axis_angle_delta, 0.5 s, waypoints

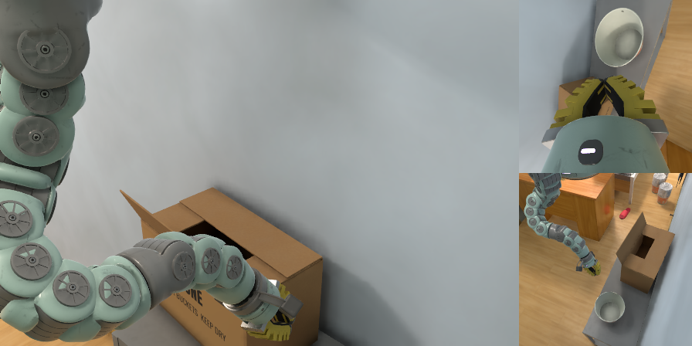R 377 235 370, 21 54 -81, 32 -82 -47, 0. Camera 786 -265 996, -59 65 -49, 74 67 0

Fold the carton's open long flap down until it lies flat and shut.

position: -20.1 -1.6 -5.0; rotation: 0.16 -0.07 0.98 30.0
